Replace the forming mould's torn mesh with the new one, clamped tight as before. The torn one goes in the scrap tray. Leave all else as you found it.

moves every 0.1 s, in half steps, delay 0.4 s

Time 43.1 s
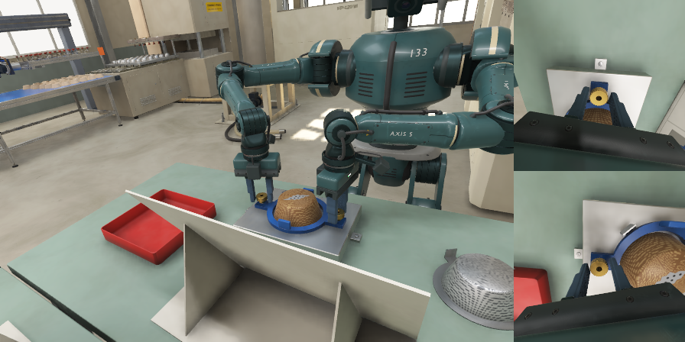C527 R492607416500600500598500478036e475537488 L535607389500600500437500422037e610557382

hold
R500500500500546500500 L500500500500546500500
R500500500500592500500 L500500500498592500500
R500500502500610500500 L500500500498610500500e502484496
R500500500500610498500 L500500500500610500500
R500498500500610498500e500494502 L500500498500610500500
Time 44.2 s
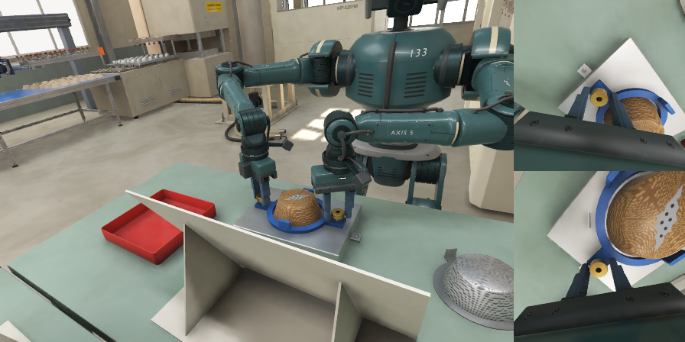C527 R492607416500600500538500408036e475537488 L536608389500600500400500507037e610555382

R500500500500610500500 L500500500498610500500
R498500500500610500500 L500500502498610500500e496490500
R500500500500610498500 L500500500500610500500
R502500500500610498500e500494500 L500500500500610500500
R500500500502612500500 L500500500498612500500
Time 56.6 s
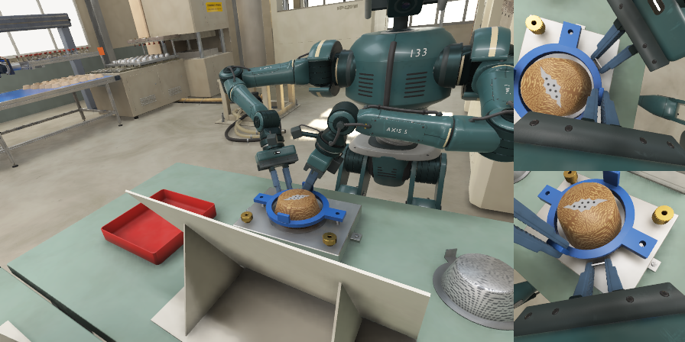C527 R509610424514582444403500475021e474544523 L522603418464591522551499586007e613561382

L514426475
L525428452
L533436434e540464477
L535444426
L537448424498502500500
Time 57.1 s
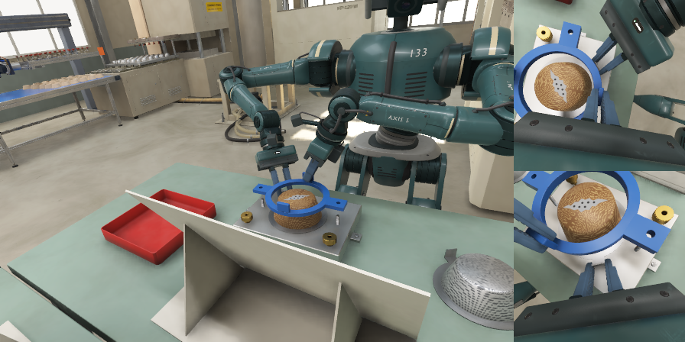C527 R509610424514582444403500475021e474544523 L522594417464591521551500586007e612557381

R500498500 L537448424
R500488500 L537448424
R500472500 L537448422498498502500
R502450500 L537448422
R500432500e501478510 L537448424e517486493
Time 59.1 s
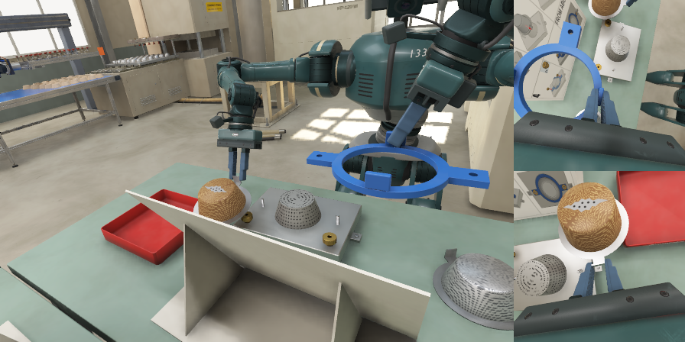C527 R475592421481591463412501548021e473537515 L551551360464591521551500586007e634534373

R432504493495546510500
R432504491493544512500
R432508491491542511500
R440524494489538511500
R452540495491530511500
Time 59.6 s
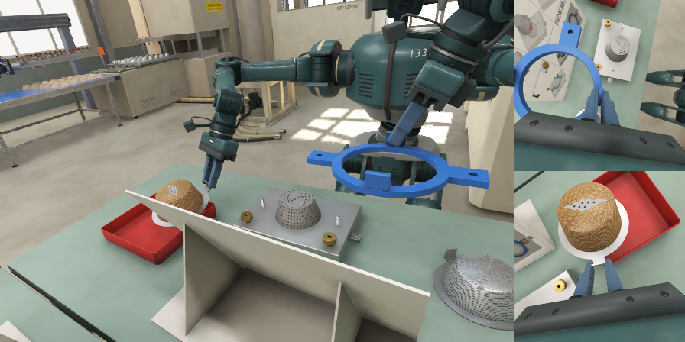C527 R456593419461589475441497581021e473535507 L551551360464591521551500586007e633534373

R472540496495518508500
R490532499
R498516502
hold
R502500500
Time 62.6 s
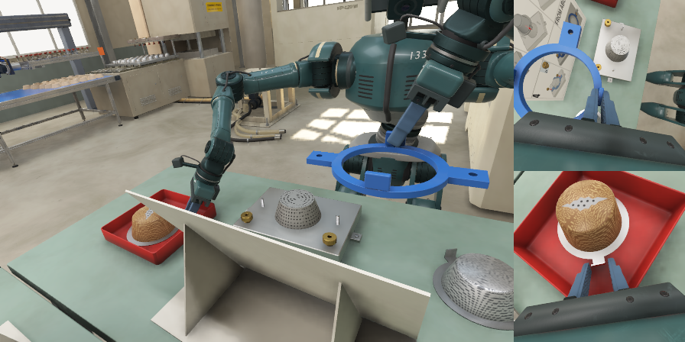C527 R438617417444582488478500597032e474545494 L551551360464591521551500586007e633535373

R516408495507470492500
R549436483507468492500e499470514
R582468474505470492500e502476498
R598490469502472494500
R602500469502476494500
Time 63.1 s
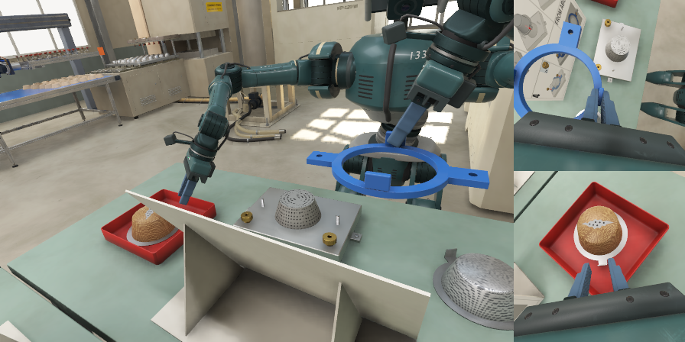C527 R439598417449584483466498594032e473539500 L551551360464591521551500586007e633535373

R603500467502478496500
R603502467502476496500
R603502467502476496500
R602504469500476496500
R604502469500476496500e511492455
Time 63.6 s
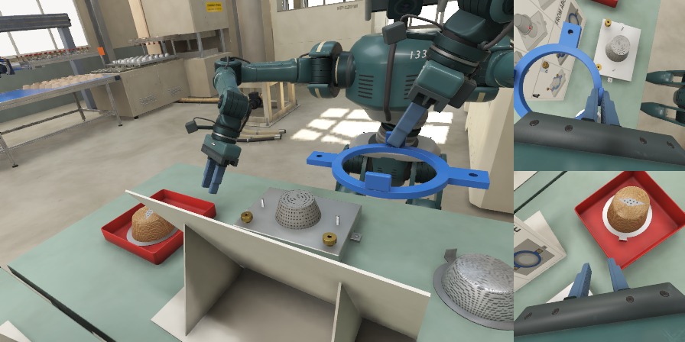C527 R462592409460588474442498582032e473534499 L551551360464591521551500586007e633534373

R605500467500476496500e513490451
R605502467498476498500e518492447
R602504469498476498500
R602500469498476498500
R602500469498476498500
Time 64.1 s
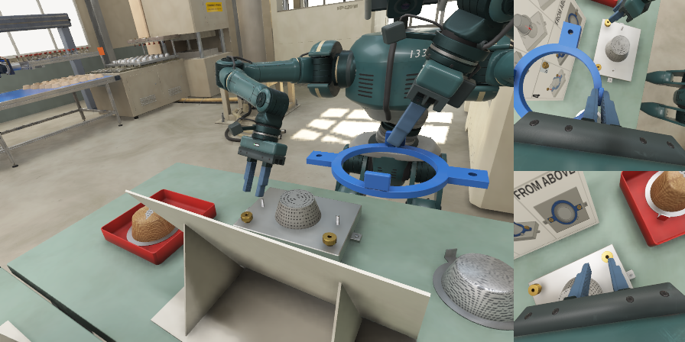C527 R490592400469589467425499567032e475534488 L551551361464591521551500586007e633534373

R602500469498476500500
R603500467496476500500e534496442
R603500467496476500500
R602500469496476500500
R604500469494476500500
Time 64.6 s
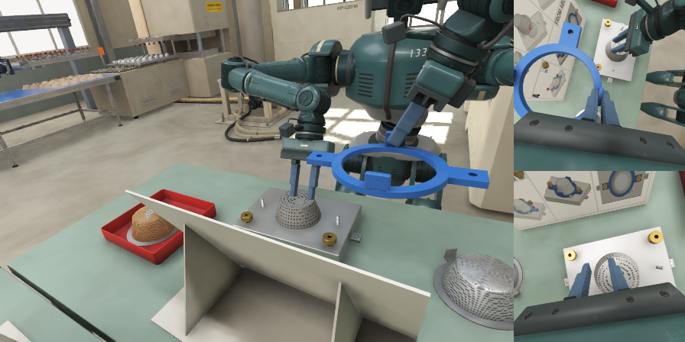C527 R519593391479589459412501548032e481533473 L551551360464591521551500586007e634534372

R605500467494476502503
R603502467494476502500e556500446
R602500469494476502500e558502450
R602498469494476502500e559502454
R602500469492476501500e567504455
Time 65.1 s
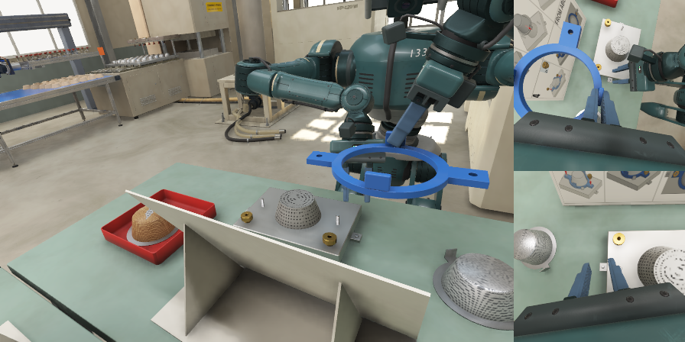C527 R547593382489587452404502527032e493533456 L551551360464591521551500586007e634534373

R600502469492478501500
R596510473492480501500
R565532480494486502500 L500498500
R531554490496492502500
R508552497
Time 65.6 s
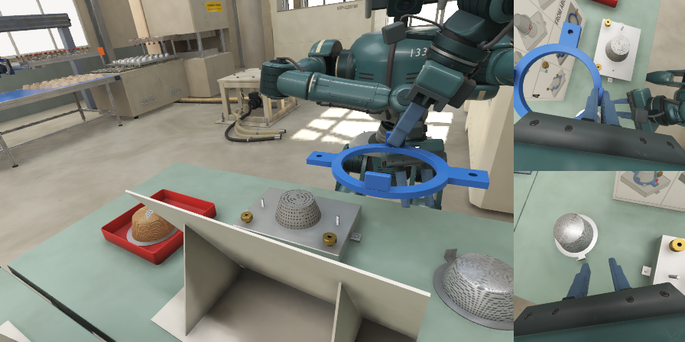C527 R575593373498584445400501505035e510534442 L551551360464591521551500586007e634534372

R502536500
R500518500
hold
hold
hold
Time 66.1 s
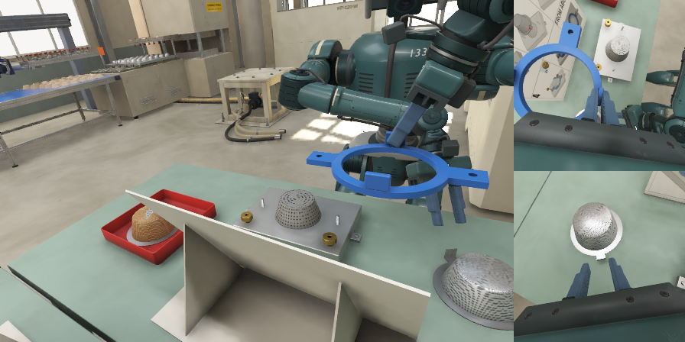C527 R587603369502582443400500495035e521541436 L551551360464591521551500586007e634534372

hold
R500508500
R500518498
R500536494
R501546490
R501542486
R499532484e512516497
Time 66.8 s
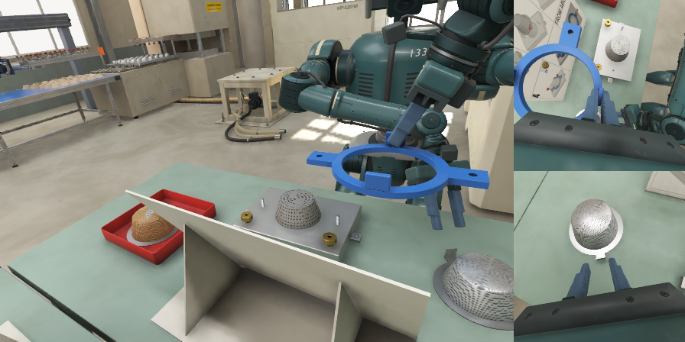C527 R587605369502582442400500496035e521542436 L551551360464591521551500586007e634534372

R499524486e508508499
R501516490
R500508494
hold
hold
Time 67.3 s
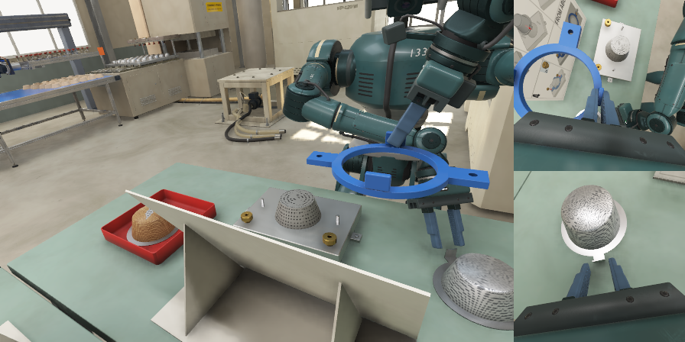C527 R587615366502582443400500495035e523548435 L551551360464591521551500586007e634534372

R502500500500500500465
R500500500
hold
hold
R500498500
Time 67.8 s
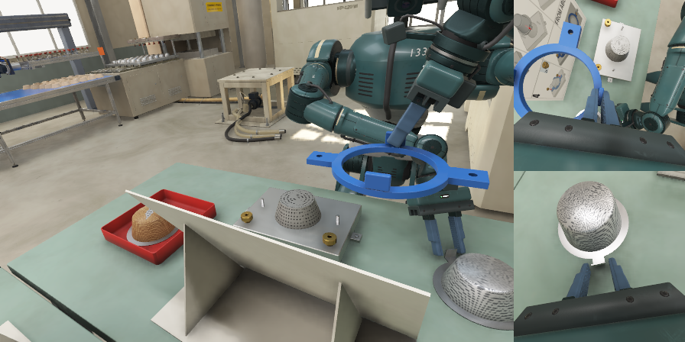C527 R587618365503582442400500495035e525549435 L551551360464591521551500586007e634534372

R500488500
R500472500
R500448500
R500428502
R496412506
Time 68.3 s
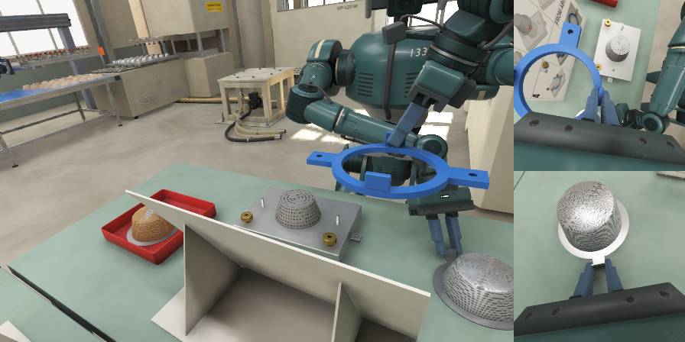C527 R587618365502582443400500495021e525549435 L551551360464591521551500586007e634534372

R483410513500498500500
R460432531500496500500e448454524
R436462550500494500500e425468539
R422484557502494500500e414482550
R420496559502494500500e414490558
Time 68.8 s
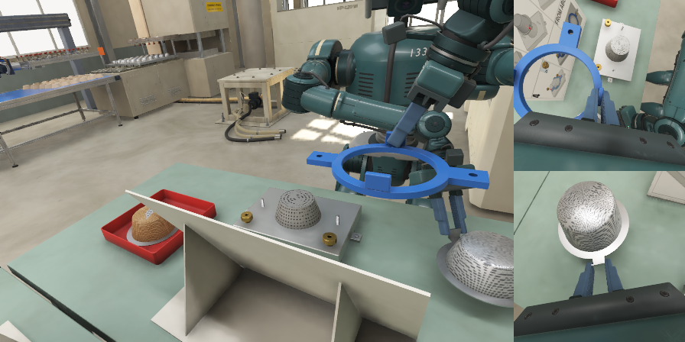C527 R587602365502582442400500496021e522541435 L551551360464591521551500586007e634534372

R420504561502494500500e417496564
R420504561500494500500e423494571
R420502561500494500500
R420502561502494500500
R418502560502494500500
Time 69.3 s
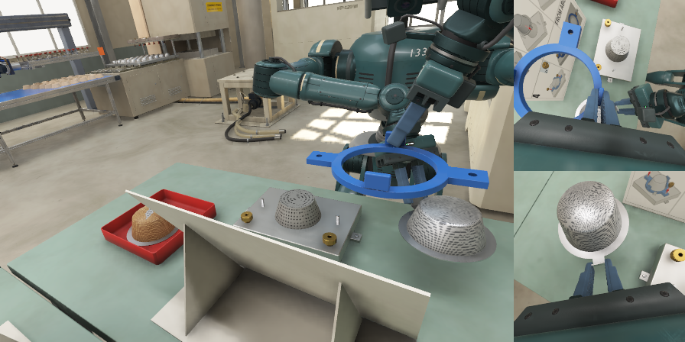C527 R570592378505582443400500491021e503533447 L551551360464591521551500586007e634534372

R420502561500494500500e443500598
R420502561500494500500e453496603
R420502561500494500500e460500610
R420502561500494500500
R420500561500494500500
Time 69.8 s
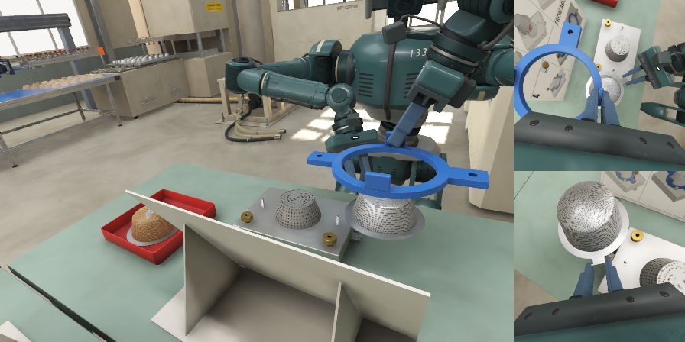C527 R548592394509582444401500485021e483533469 L551551360464591521551500586007e634534372

R420500561502494500500
R422502559502494500500
R428504553500496500500
R439508546500496500500
R462516529
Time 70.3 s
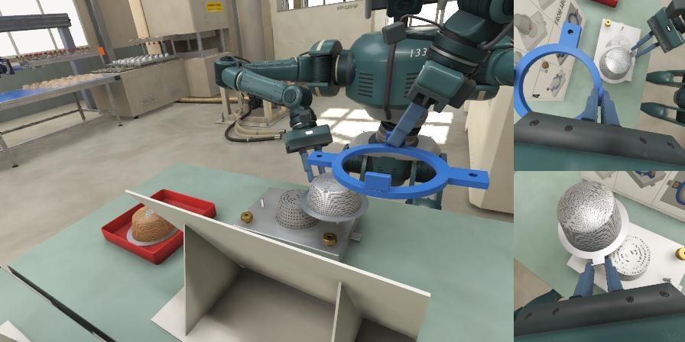C527 R528592409512582444402500479021e473534500 L551551360464591521551500586007e634534372

R485522511
R496514502
R498504500
R500500500
hold
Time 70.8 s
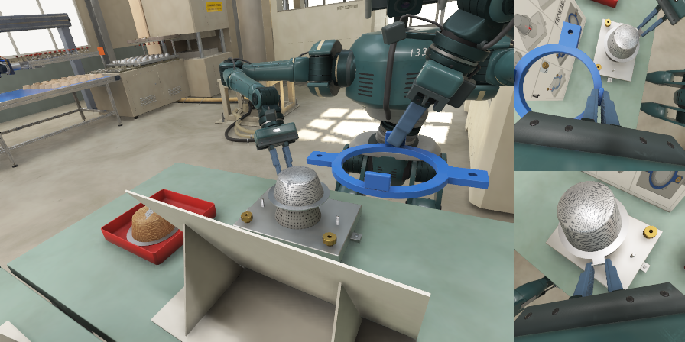C527 R509594424515582446403501475021e474539524 L551551361464591521551500586007e634534372

hold
hold
R500508500
R500520500
R500538500e498502496
R500548500e497504492
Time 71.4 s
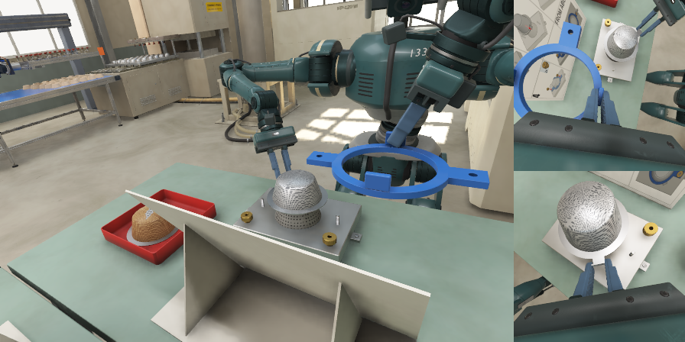C527 R509596424515583446403501475021e474539524 L551551360464591521551500586007e634534372

R500542500e499508490
R500534500e499508490
R498524500
R498518500498500500511
hold
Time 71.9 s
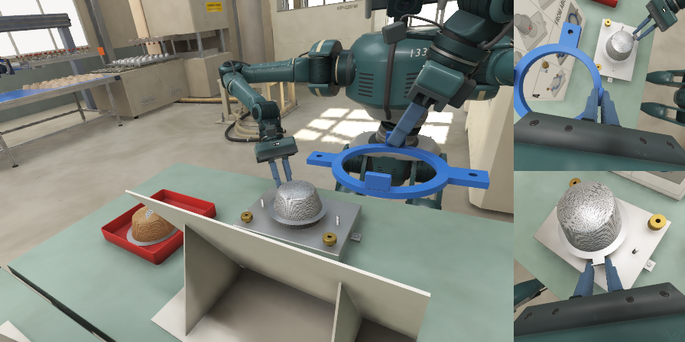C527 R509605424515583446403501475021e474540523 L551551360464591521551500586007e634534372

hold
hold
R500498500 L500500502
R500486500 L495504508
R500472502502496504500 L491512517
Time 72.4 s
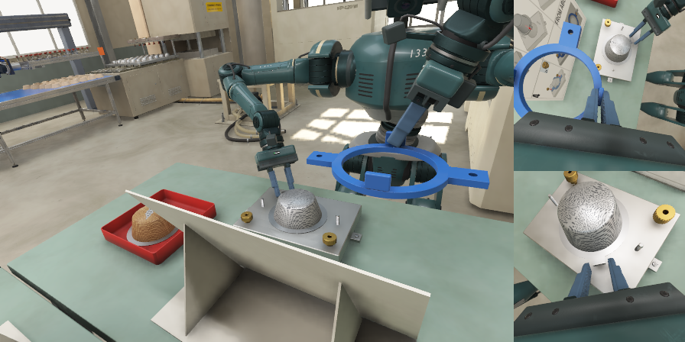C527 R509610424515582445403501475032e474542521 L551551360464591521551500586007e634534373

R493462508505480514500 L481526537
R483458513508462527503 L474536554
R471460510511444537500 L467544566
R464468500515430543500 L465550574
R455482477517424541500e494470441 L463552576e484524503
R449496454517424537504e496470418 L463552576e476520506
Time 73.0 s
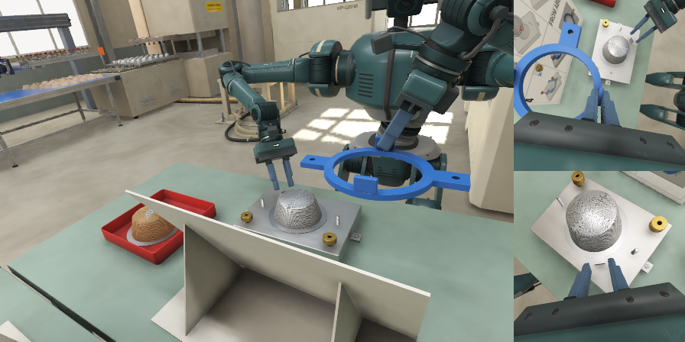C527 R508605425514584447405497469032e474540522 L549554365464591521551500586007e633536372

R444502444518422533500e500476408 L463552574e473522508
R442504440518420531500e507480402 L463552574
R442502440518418527500 L465550576
R446502442520418523503 L465550576
R455506449521422517500 L463552574
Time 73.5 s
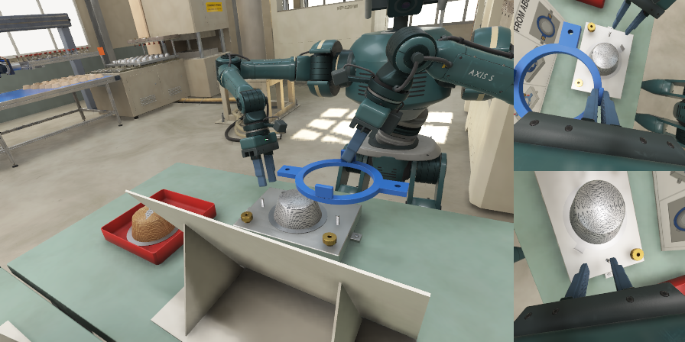C527 R495598420509595470454477414039e473533511 L538569387464591521551501586007e629544373

R469510456519430513500 L463550574
R490512471513448509500 L465550570
R505510484508468505500 L470554560500502500500
R506508494504486502500 L481554537
R502504498500496502500 L493552514
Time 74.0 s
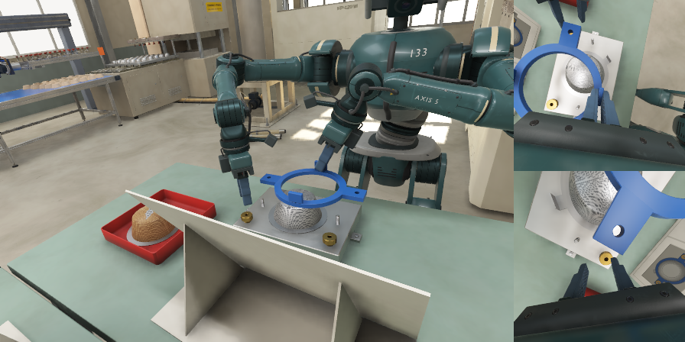C527 R482599406503600492523491403042e477531485 L529582405464591520551501586007e619551377

L500540500
L502528498
L502514498
hold
hold
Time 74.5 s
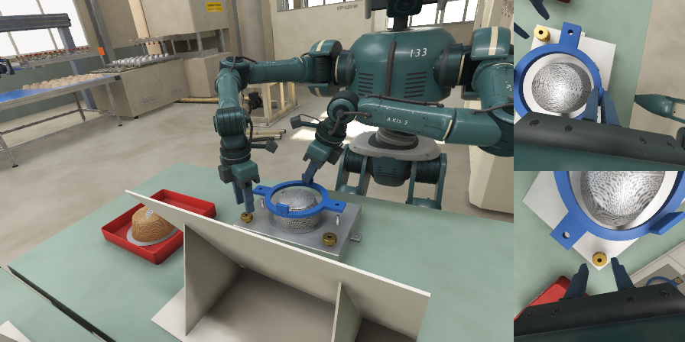C527 R482602402500600500549500413042e480532476 L522597418464591521552500586007e612558382

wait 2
L498500500
L498502500498498502500
L500504502
L500504500
L500506500500500500500
L500506500
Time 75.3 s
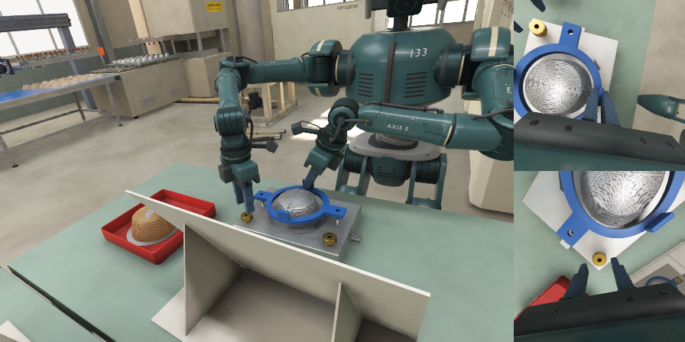C527 R482602402500600500549500413042e480532476 L522601418464591521552500586007e612560382

L500504500
hold
hold
hold
L500510500e502498498
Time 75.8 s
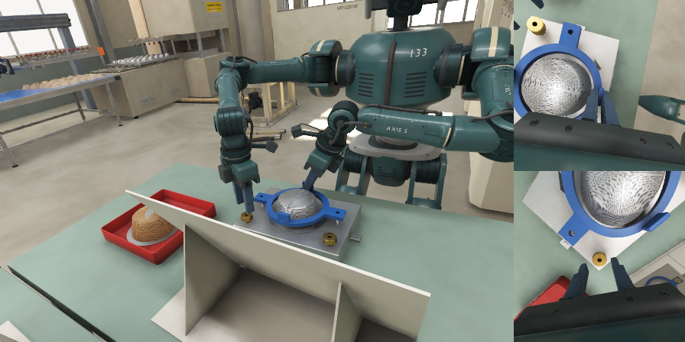C527 R482602402500600500549500413042e480532476 L522603418464591521551501586007e613561382

L500520500
L500522498
L500520500500500500510
L500512500500500500506
hold
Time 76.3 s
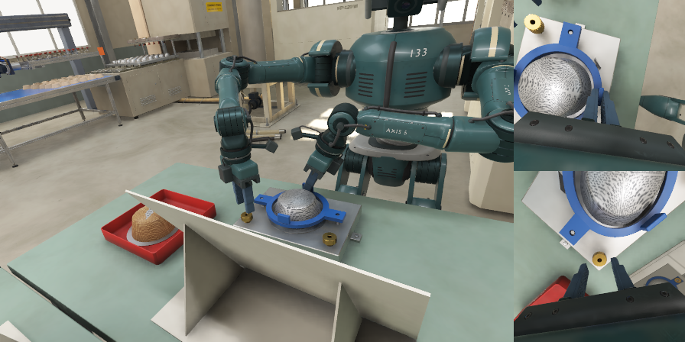C527 R482602402500600500549500413042e480532476 L522605418464591521551501586007e613561382

R500500500
L500498500
L500488500
L500474500500496500500
L502456500507482492500
L502442496511462485503
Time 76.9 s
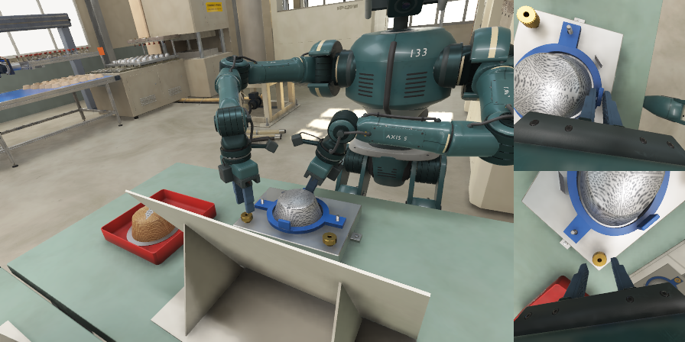C527 R482602402500600500549500413042e480532476 L522608418464591521551501586013e613563382

L505450480516440477500
L511466463520424473505
L514484443520416473500
L515496429518414473504e509482493
L515502427516414475500
